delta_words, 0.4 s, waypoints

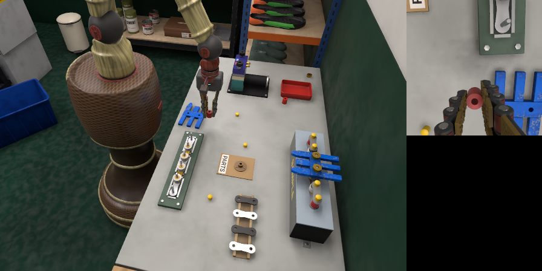R 23 733 848, 1 100 0, -98 1 22, 19. Base. Camera 1623, 0 72 70, 100 0 0

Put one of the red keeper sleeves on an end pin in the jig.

R left 68 up 19 near 76 tipaway 0 close 19 B500500500
